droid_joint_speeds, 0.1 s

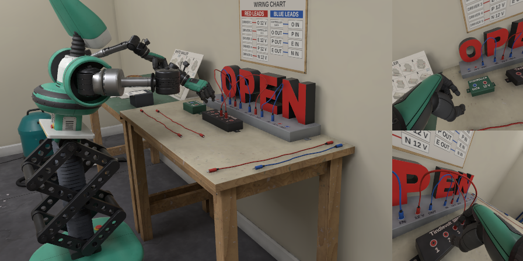R joints 99 32 -91 102 33 -104 128, 620 -140 112, 43 -3 -90, 49 -84 26, 12, tips 15 28 124, 15 66 125, 7 44 74, -10 41 66, -21 39 59. L joints 96 69 -69 124 67 -73 73, 531 185 196, 11 -30 -95, -98 -18 -5, 12, tips 15 -28 124, 15 -66 125, 6 -44 74, -10 -40 66, -21 -39 60. Torso joints 177. Base. Camera -259 -1800 578, 41 86 -31, 89 -45 -6

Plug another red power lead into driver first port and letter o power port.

[0.15, 0.24, -0.11, 0.31, 0.12, -0.05, -0.65, 0.87, 0.000, 0.000, 0.000, 0.000, 0.000, 0.000, 0.000, 0.000, 0.000, 0.000, 0.000, 0.000, 0.000, 0.000, 0.000, 0.07, -0.19, -0.12, 0.07, -0.27, -0.42, -0.14, 0.88, 0.000, 0.000, 0.000, 0.000, 0.000, 0.000, 0.000, 0.000, 0.000, 0.000, 0.000, 0.000, 0.000, 0.000, 0.000, 0.000, 0.000, 0.000, 0.00]
